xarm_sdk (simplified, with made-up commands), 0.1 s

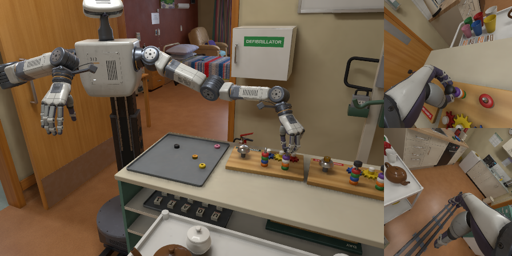R 625 20 298, 0 0 -100, 100 0 0, 96, tips 15 -12 123, 21 106 124, 4 106 125, -13 107 122, -28 104 102. L 451 821 118, 0 0 -100, -92 -39 0, 20, tips 16 -30 124, 24 -64 125, 6 -65 125, -10 -43 56, -22 -42 51. Base. Camera 1474 485 640, -92 -5 -39, -4 100 -2
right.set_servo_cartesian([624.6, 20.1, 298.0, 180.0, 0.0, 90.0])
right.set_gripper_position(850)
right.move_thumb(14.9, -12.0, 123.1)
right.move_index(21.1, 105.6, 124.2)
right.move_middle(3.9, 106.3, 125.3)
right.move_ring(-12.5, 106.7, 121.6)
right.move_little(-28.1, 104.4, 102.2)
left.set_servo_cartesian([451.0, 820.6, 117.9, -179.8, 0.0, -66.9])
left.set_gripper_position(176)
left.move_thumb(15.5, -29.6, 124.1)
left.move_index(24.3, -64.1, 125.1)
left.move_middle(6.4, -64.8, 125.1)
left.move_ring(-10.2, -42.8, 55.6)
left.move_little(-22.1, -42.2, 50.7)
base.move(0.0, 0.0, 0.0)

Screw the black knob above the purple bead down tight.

right.set_servo_cartesian([624.5, 20.6, 298.1, 180.0, 0.0, 90.0])
left.set_servo_cartesian([450.3, 821.2, 117.5, -179.9, 0.0, -66.7])
left.set_gripper_position(48)
left.move_thumb(14.1, -37.6, 122.1)
left.move_index(22.9, -59.6, 124.4)
left.move_middle(6.3, -60.3, 123.5)
left.move_ring(-10.7, -42.4, 56.0)
left.move_little(-21.7, -42.2, 50.6)
